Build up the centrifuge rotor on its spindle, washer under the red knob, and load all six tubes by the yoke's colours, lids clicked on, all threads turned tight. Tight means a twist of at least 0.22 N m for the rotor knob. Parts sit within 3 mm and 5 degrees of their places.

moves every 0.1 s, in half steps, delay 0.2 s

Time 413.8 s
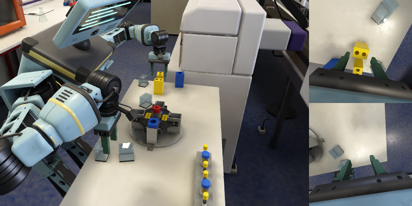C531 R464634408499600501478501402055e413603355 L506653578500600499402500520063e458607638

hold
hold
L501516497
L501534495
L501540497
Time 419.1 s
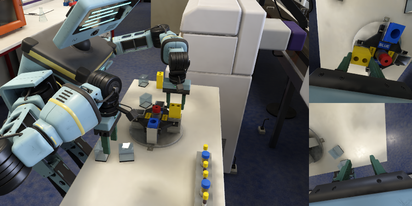C531 R464634408499600501478501402055e413603355 L521650486500600500402500519050e508591563

L500520500
L500508500
hold
hold
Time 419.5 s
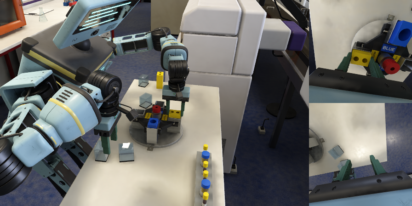C531 R464634408499600501478501402055e413603355 L521657486500600500402500520050e508595563

L500500500500502500512
hold
hold
hold
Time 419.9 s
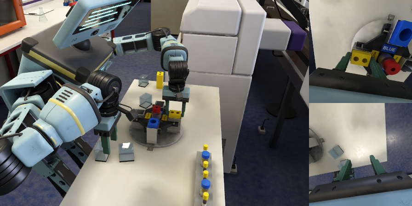C531 R464634408499600501478501402055e413603355 L521657486500600500402500520062e508595562

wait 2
L500480500
L500462504
L497454527500498500500
L493460555
